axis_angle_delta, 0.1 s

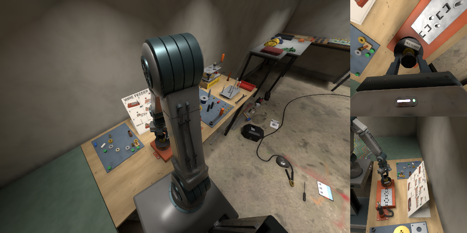R 374 -39 153, 0 0 -100, -54 -84 0, 48. Base. Camera -9 107 765, 57 -36 -73, -54 -84 0

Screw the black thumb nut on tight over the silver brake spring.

position: 0.0 0.0 0.0; rotation: 0.01 0.01 1.00 27.4
base: 0.0 0.0 0.0
